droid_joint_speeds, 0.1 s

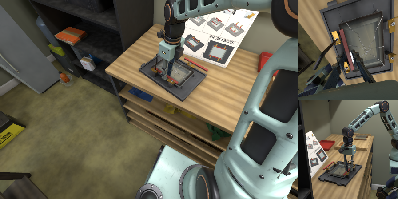R joints -22 25 23 97 -11 61 -28, 407 315 933, 0 -1 -100, 97 -23 0, 27. Torso joints 271. Base. Head 30 58. Camera -21 170 1393, 46 27 -85, 51 -86 0

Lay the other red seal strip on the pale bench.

[0.00, -0.01, 0.00, 0.01, 0.01, 0.00, 0.00, 1.00, 0.000, 0.000, 0.000, 0.00, 0.00, 0.00]
